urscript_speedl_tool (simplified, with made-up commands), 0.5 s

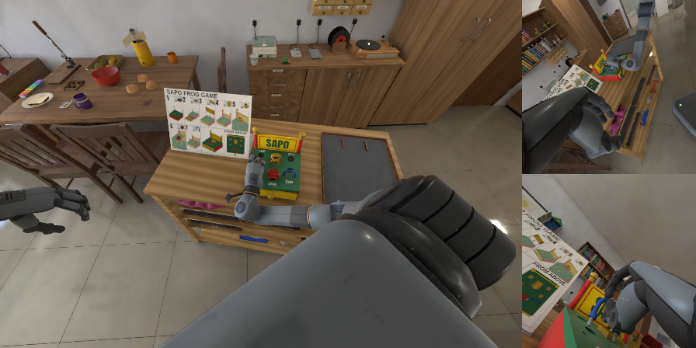R -16 608 508, 22 39 89, 9 -92 38, 0, tips 16 37 107, 25 53 109, 6 45 64, -14 43 56. L -469 441 175, 1 100 -1, -73 0 -68, 35, tips 17 -21 123, 26 -72 125, 6 -73 124, -15 -73 121. Base. Head -33 54. Camera 1598, 0 81 59, 100 0 0

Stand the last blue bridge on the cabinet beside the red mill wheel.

right: speedl(in_tool([0.000, -0.016, 0.005, 0.00, 0.01, 0.02]), a=5)
right: rq_move(255)
right: set_thumb([0.000, 0.000, 0.000])
right: set_index([0.000, 0.000, 0.000])
right: set_middle([0.000, 0.000, 0.000])
right: set_ring([0.000, 0.000, 0.000])
left: speedl(in_tool([0.000, 0.000, 0.000, 0.00, 0.00, 0.00]), a=5)
left: rq_move(162)
left: set_thumb([0.000, 0.000, 0.000])
left: set_index([0.000, 0.000, 0.000])
left: set_middle([0.000, 0.000, 0.000])
left: set_ring([0.000, 0.000, 0.000])
set_base([0.000, 0.000, 0.000])
set_head([0.00, 0.00])
